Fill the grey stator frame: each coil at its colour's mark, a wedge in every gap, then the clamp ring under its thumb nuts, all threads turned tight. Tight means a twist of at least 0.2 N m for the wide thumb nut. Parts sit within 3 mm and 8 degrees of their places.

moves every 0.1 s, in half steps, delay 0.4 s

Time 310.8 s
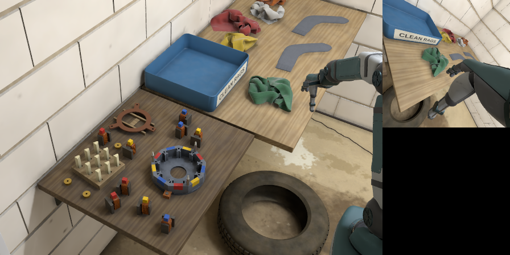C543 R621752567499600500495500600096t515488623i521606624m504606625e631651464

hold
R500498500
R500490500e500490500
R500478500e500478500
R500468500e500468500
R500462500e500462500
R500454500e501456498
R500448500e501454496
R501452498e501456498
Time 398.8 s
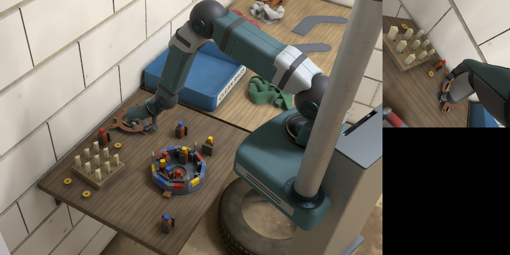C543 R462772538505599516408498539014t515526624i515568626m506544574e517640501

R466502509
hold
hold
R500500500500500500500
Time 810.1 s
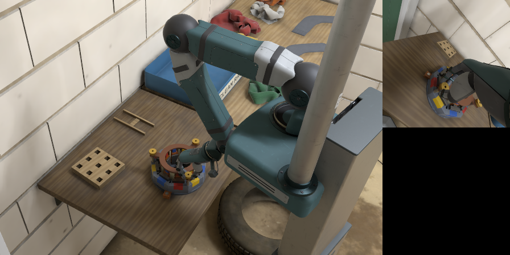C543 R512777489499600502410498545015t512534623i524561624m505566624e501647499

hold
hold
hold
R500500500500500500500
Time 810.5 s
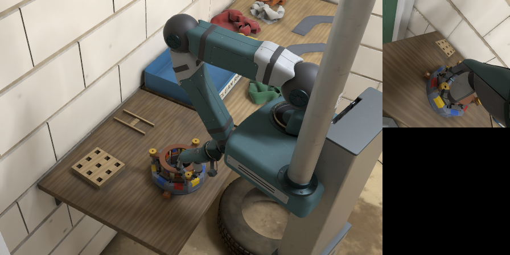C543 R512777489498600500412498547015t512534623i525561624m505566624e502647499

hold
hold
hold
Rt508521492i498493498m501487496
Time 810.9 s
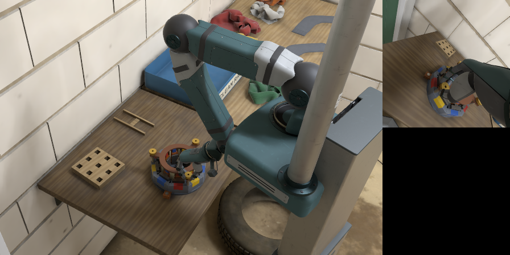C543 R512777489498600500411498546015t513534623i524561624m505567624e501648499

Rt502506498i499498499m500496499
Rt500499500i500501500m500501500
Rt500497500i500503500m500503500
Rt500496500i500504500m500504500
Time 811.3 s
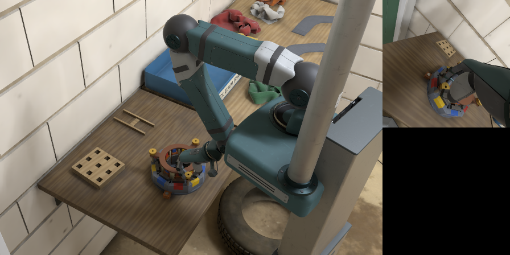C543 R512777489498600500411498546015t513534623i524561624m505567625e501648498

hold
Ri500502500m500501500
Rt500498500m500497500
Rt501496501i500501501m501497500
R501500504500502500500t502496501i500502501
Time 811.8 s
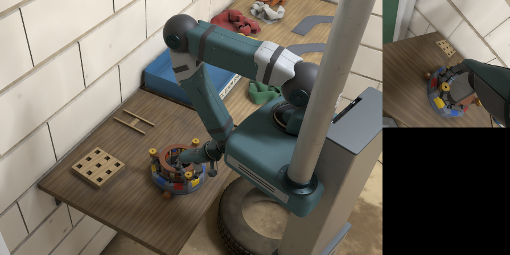C543 R512777489498600500411498546023t513530623i524565624m505571625e501648498

R502498509500504500500
Rm501500500
R499500502500498500500i499501500
R499500498507488496500t501499500
R499500498514476494500
